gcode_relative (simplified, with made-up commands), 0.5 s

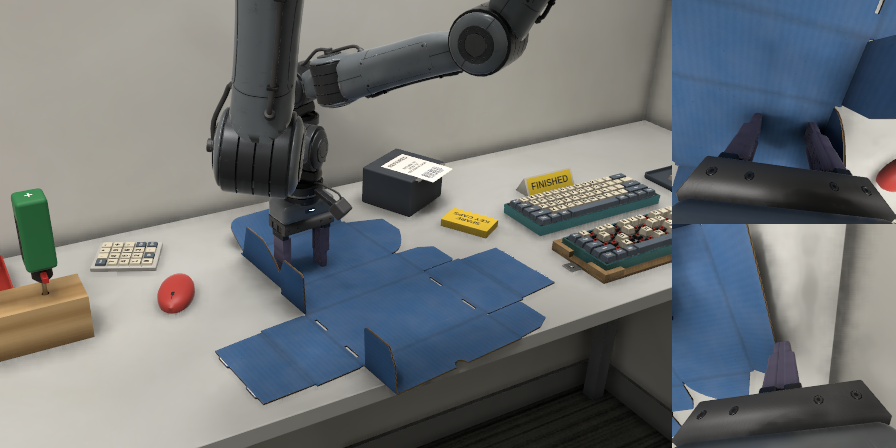R 486 -41 848, 0 0 -100, 100 1 0, 0. L 315 62 815, -1 0 -100, -2 100 0, 60. Base. Camera -701 687 1518, 73 -50 -47, -56 -83 1

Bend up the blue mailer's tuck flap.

T1 G91 G1 X-40.1 Y-0.9 Z20.0 A-0.2 B7.3 C-0.1 S0.0
